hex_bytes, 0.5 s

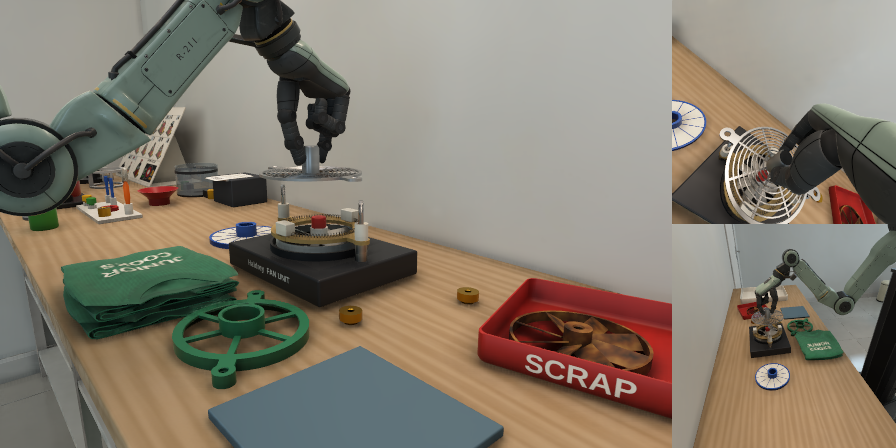R -40 74 763, -1 100 0, 74 1 67, 12, tips 20 34 148, 21 76 150, 8 54 76, -14 51 68. Base. Camera 269, 0 24 97, 100 2 0

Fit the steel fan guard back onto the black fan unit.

7928328C57FB7F2832FFF800800800800800800800800800800800800800800800
